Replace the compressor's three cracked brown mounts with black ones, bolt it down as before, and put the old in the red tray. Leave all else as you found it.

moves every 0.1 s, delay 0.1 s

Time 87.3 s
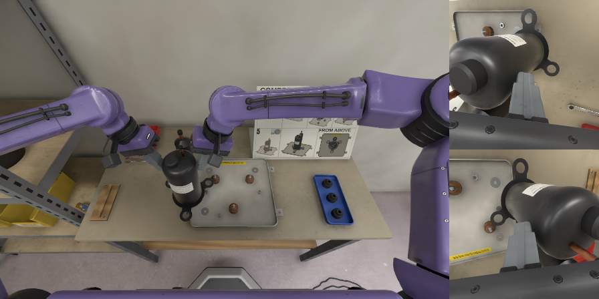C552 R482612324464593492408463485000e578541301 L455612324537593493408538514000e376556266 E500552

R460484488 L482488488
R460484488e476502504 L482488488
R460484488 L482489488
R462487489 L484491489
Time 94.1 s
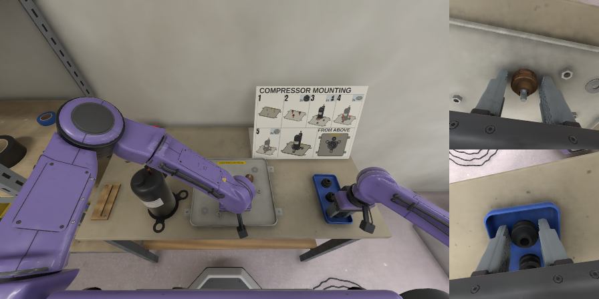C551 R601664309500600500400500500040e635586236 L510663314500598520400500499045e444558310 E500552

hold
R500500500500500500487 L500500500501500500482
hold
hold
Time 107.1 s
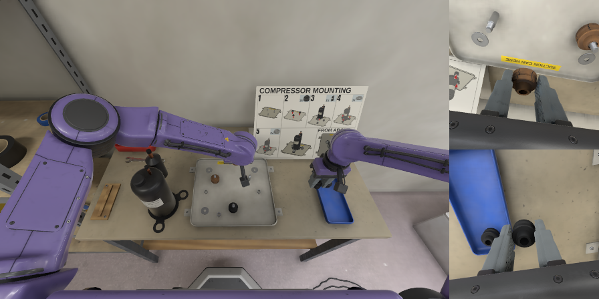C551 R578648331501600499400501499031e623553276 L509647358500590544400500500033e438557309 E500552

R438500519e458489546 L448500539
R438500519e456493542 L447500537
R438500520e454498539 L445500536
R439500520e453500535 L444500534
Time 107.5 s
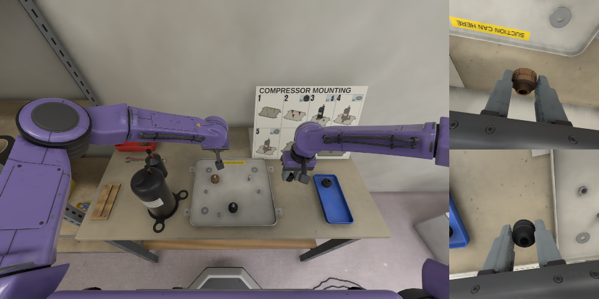C551 R555648338501600499400501499031e606549293 L489647373500590544400500500033e425559308 E500552

R442500519e454502530 L444500532
R448500516e458504524 L443500530
R456500514e465505518 L441500527
R467500511e473505513 L440499525
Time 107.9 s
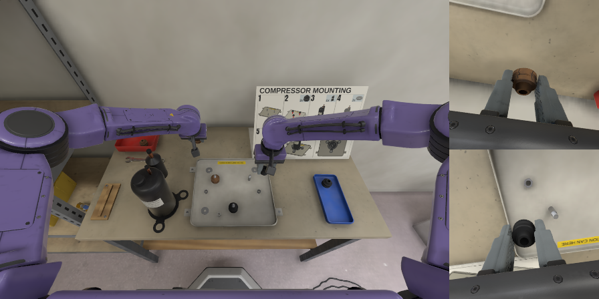C551 R535648345501600499400501499031e590550303 L468647385500590544400500500033e414562305 E500552

R477499508500501500500e482504508 L440499522
R489500504e490502504 L439500520
L438500518
L438499517501499500500
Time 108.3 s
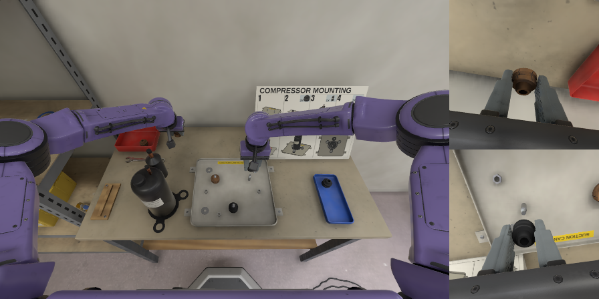C551 R527648347501600499400501500031e585551305 L446647393500590544400500500033e405565302 E500552

R500499500 L438500516
L441500515e487512493
L445500513e490513495
L455500510e493511496
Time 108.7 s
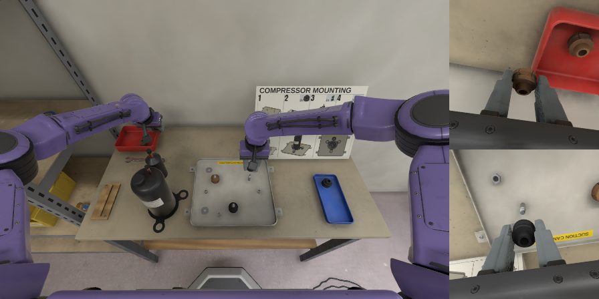C551 R527648348501600500400501500031e585551305 L423647399500590544400500499033e400569299 E500552

L465500508e496509498
L477499506
L486500504
L493499502
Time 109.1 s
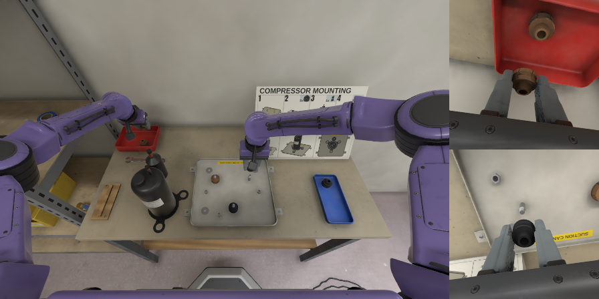C551 R527649348501600500400501500031e585551305 L411647402500590544400500499033e399572298 E500552

hold
hold
hold
R500503492 L501511500499500500500
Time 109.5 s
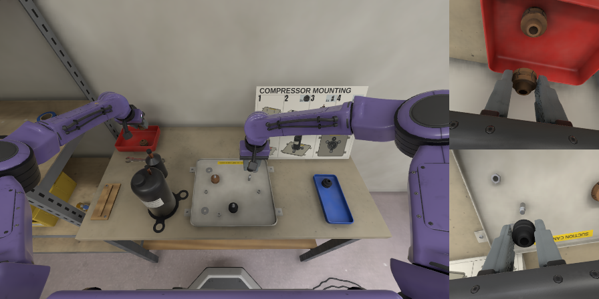C551 R527649348501600500400501500031e585551305 L410647402500590544400500499033e399572298 E500552

R500507486501500501500 L501523500
R500510486 L500533500
R500510492 L500532500
R500510497 L500527499
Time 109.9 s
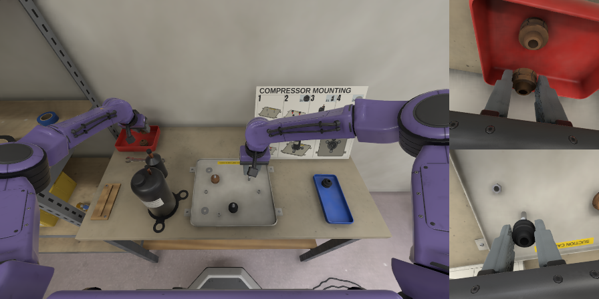C551 R527652343500600501400500500031e586551305 L410657402500590543400500499033e402577300 E500552

R500510499 L500519499
R500512499 L500509500
R500513499e499510503
R500516500 L500500500
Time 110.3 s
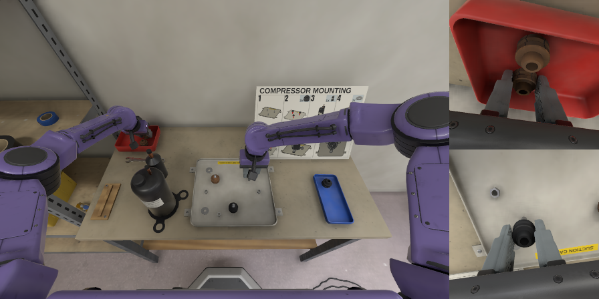C551 R527656343500600500400500500031e585553306 L410662402500590544400500499033e404580301 E500552

R500518500
R500518500
R500516500
R500510500
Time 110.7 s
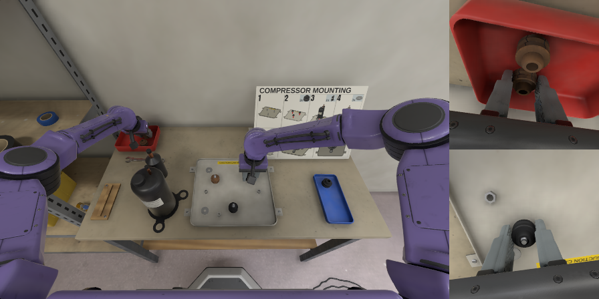C551 R527662343500600500400500500032e584557307 L410662402500590544400500499033e404580301 E500552

hold
hold
R500500500
hold
R500500500500500500512 L500500500500500500512
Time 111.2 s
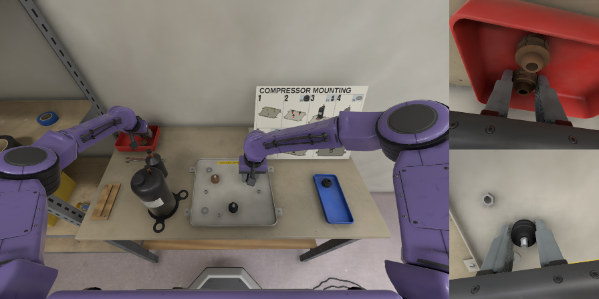C551 R527663343500600500400500500033e583558307 L410662402500590544400500499033e404580301 E500552

hold
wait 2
R500498500 L500498500
R500489500 L500488500
R501478500e508489495 L500477500
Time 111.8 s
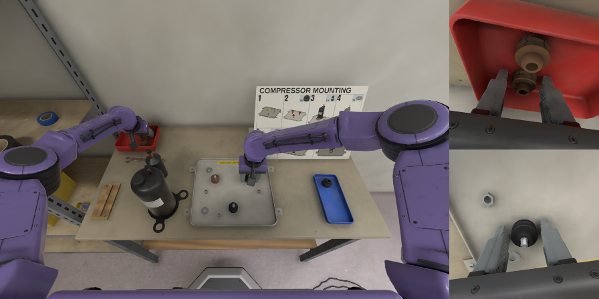C551 R527663343500600500400500500045e584557307 L410662402500590544400500499045e404579301 E500552

R504469499 L504467498
R509466499500500500495 L509464496e488480492
R521467498 L521462492e489478493
R534470498 L533464489501501500500
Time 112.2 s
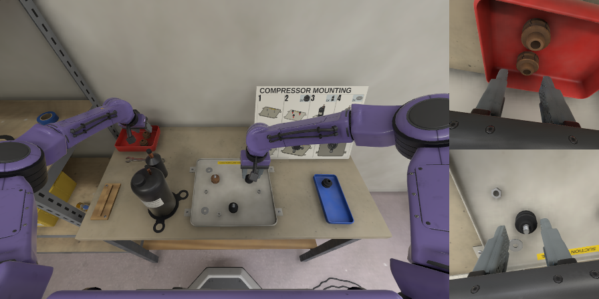C551 R529652343500600501400500500040e589550303 L412650401500590544400500499045e399572299 E500552

R548475497e540488476 L545465485
R556480496e544493472 L551467482501500501500
R561486495e545499469 L554469480501500500500
R562491495e542501467 L555472479501500500500
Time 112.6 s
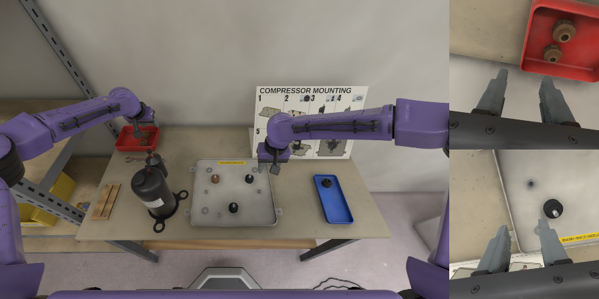C551 R546643342499600501400499499040e605547293 L428637396500589545400500499045e398562297 E500552

R562496496499500499500e539506467 L555477476501500500500
R562500496e536510467 L555481473502500500500
R562504496e533514468 L555487470
R562508496e530516468 L554492467502500500500
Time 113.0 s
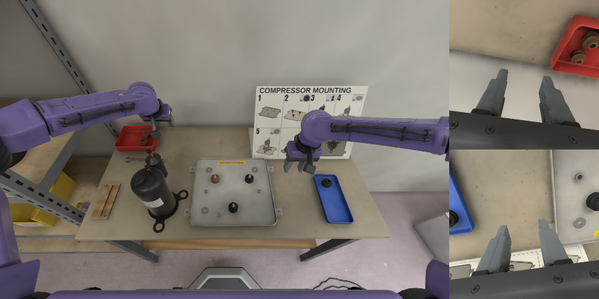C551 R569641340499600500400499499040e619550281 L448629387500588548400500499045e401554297 E500552

R561512496e525518471 L552500463
R558515496e521518473 L550507460501500500500
R550516496e516516478 L546514459501500500500
R541514497e511513484 L543519458502501500500e518497509
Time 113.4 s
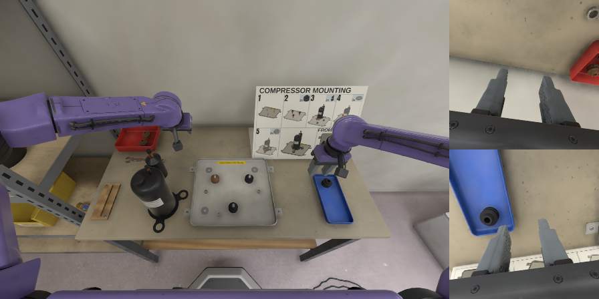C551 R590645339499600500400499499040e627557270 L467629373499587550400499499045e407549299 E500552

R530511498e507510489 L540525457e520501511
R521508499 L537528456501500499500e523504512
R511505499 L534529458501500499500e526507513
L530528461e526508512
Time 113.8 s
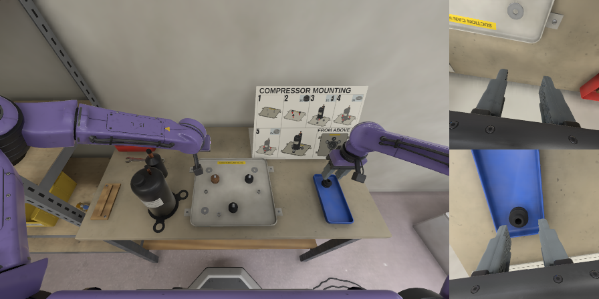C551 R601650338500600500400500499040e630560267 L482638357499586551400500499045e415550303 E500552

L526524467501500500500e524508511
L520519473501500500500
L514513482
L509508488
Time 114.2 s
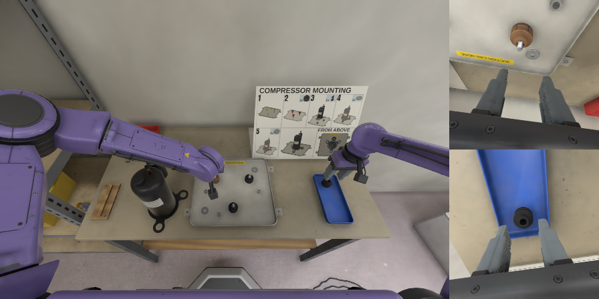C551 R602650338500600500400500499040e630560267 L491647345499585553400500499045e423553307 E500552

L504504494
hold
L500500500
hold
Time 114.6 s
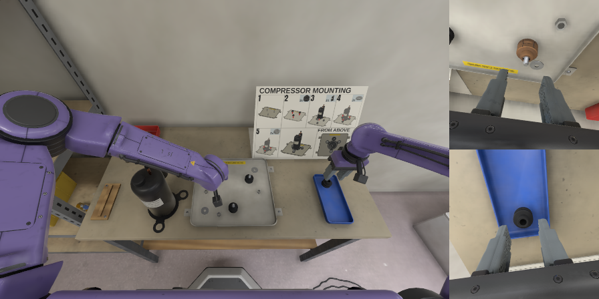C551 R602650338500600500400500500040e630560267 L493648343500585553400500500045e425553307 E500552

hold
R501510500 L500511500
R502521500 L500522500
R502530500 L500530500
R501530501 L500530500e505520505
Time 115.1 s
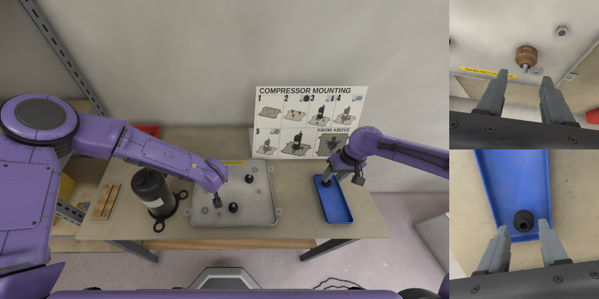C551 R602656338500600500400500499040e629561270 L493655343500585553400500500045e427557308 E500552

R500524500 L500525500e503518504
R500516500 L500517499
R500508500 L500508500
hold
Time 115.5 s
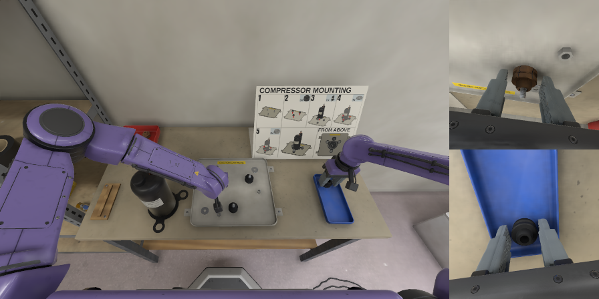C551 R602663338500600500400500499040e627563273 L493662343500585553400500499045e428562310 E500552

hold
hold
R499500500500500500488 L500499500500500500482
hold
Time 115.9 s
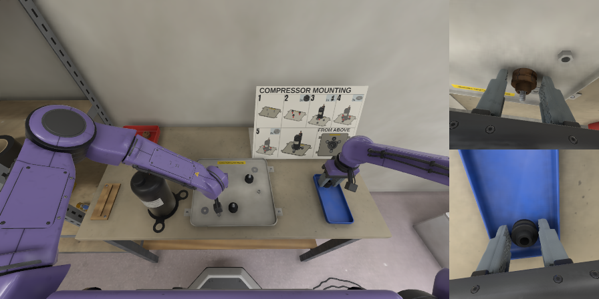C551 R602663338500600500400500499040e627563273 L493662343500585553400500500033e428562310 E500552

hold
L500500500
hold
R500500499500500500496
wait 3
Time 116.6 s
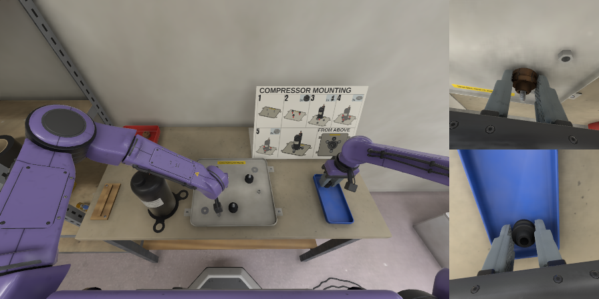C551 R602663338500600500400500499031e627563273 L493662343500585553400500500033e428562310 E500552

R500489500 L500489500
R500478500 L500478500
R498468501 L500468500
R495466500 L499466501e491480494
R483471501e500492497 L494469508
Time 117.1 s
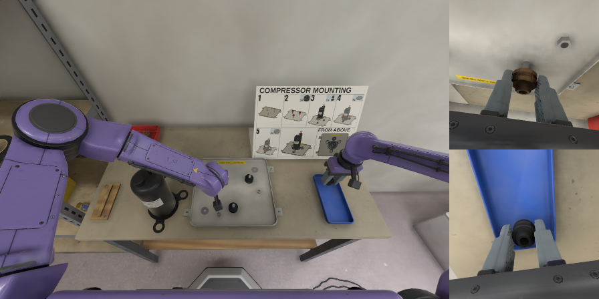C551 R602655338500600500400500499031e629560269 L493654343500585553400500500033e426555308 E500552

R470478503 L489474518
R454488504 L480480532
R443494505 L473483543
R437499505e474487535 L468485550e477501493
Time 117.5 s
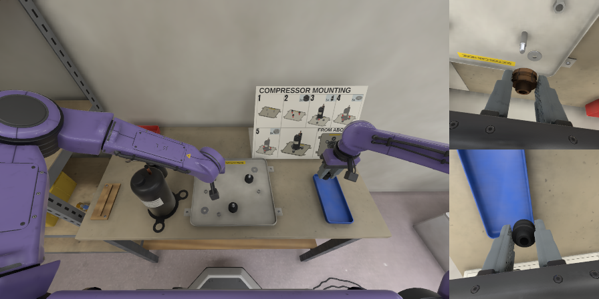C551 R589648339500600500400500500031e624555275 L488644351500585553400500500033e419551305 E500552

R436500505e471490535 L467486552e479504494
R437501505e469491535 L466487552e483505494
R437500505e465492534 L465487550e486506496
R437500506e462493533 L462488548e486507496
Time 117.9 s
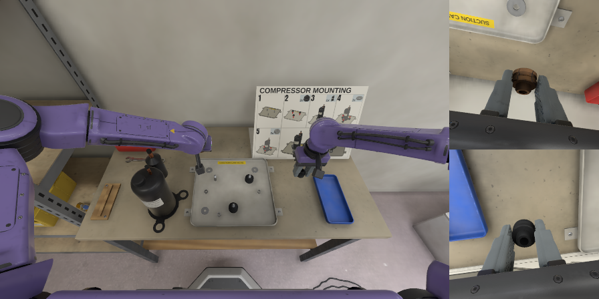C551 R566648341501600500400501499031e613551288 L476639370500585552400500500033e412553303 E500552

R436500505e459495531 L459491545e487509497
R436500505e457497529 L455494542e486510496
R437500505e455499526 L451496538e486511496
R437500506e454501524 L448499533501500500500e485512494
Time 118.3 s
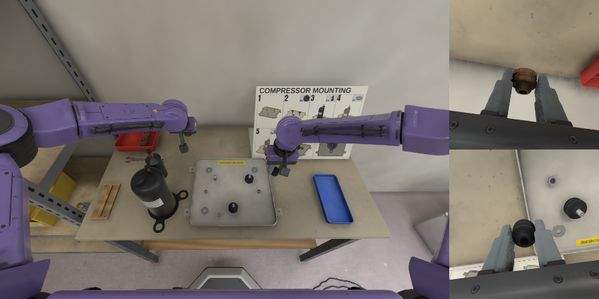C551 R543648343501600500400501499031e596550300 L461636387500585552400500500033e407557302 E500552

R437500506e452504521 L445501529e484512494
R437500505e451506518 L443504523e483513493
R437499505e451507515 L441506519e483514492
R439499505e452509512 L440509513e482514490
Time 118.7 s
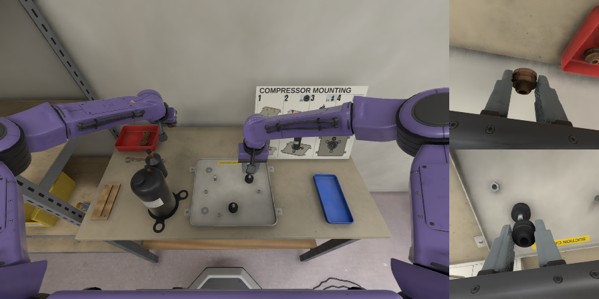C551 R520648345501600500400501500031e578551307 L440637397500585553400500500033e401562299 E500552

R443499506e454511509 L439511509e482514490
R452500505 L439513505e483515490
R461500504 L440513504e485517491
R473500503 L444513503
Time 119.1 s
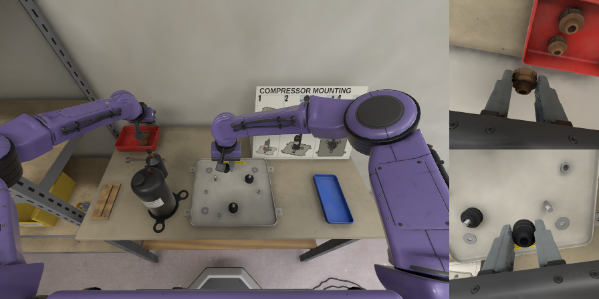C551 R500649347501600500400501499031e563556309 L418642401500585553400500500033e395567295 E500552

R482500502 L450511503
R491499501 L458509502
L468507502
L478505501
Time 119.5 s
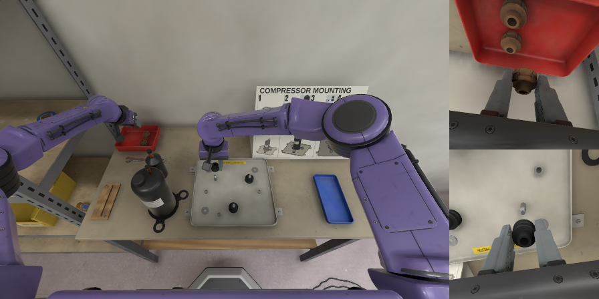C551 R493649347500600500400500499031e558557309 L400646402500585553400500500033e393572294 E500552

L487503500
L494501500
L498500500
hold
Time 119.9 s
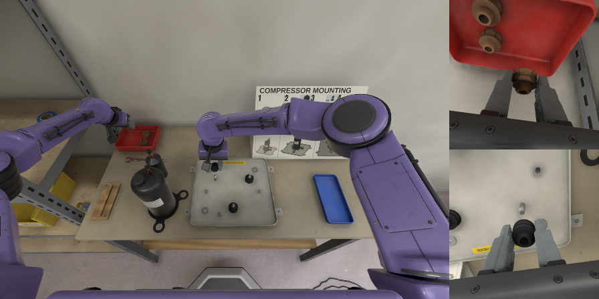C551 R493648347500600500400500499031e558556309 L395647402500585553400500500033e393573293 E500552

hold
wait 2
R500504492 L500511500
R500507486 L500523500
R500510486 L500532499
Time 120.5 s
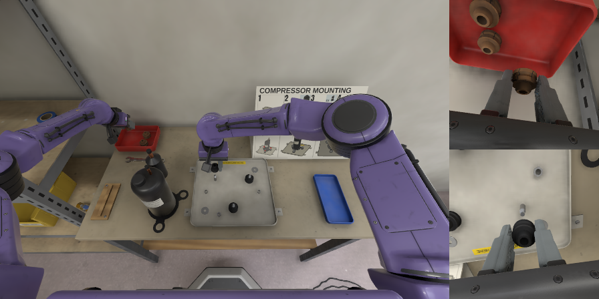C551 R493650345500600500400500499031e558556309 L395651402500585553400500500033e394575294 E500552

R500510492 L500532500
R500510496 L500526500
R500511499 L500519500
R500512500 L500509500
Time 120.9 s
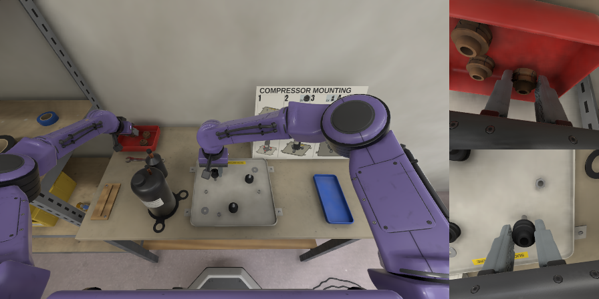C551 R493653343500600500400500500031e558557309 L395661402500585553400500500033e397580296 E500552

R500513500
R500516499
R500518499e498513502
R500518500
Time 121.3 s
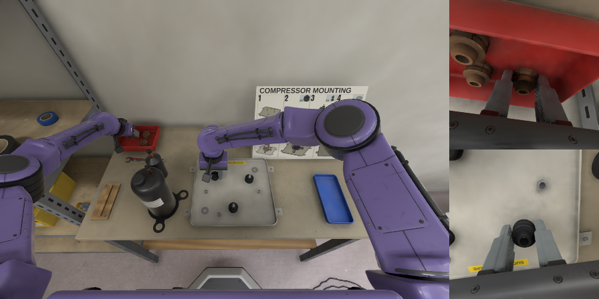C551 R493659343500600500400500499031e557560310 L395662402500585553400500500033e397581296 E500552

R500516500
R500510500
L500500499
hold
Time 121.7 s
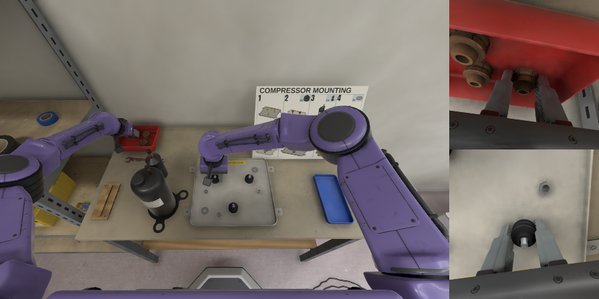C551 R493664343500600500400500499033e556563310 L395662402500585553400500500033e397581296 E500552

hold
hold
R500500500500499500512 L500500500500500500512
hold
hold
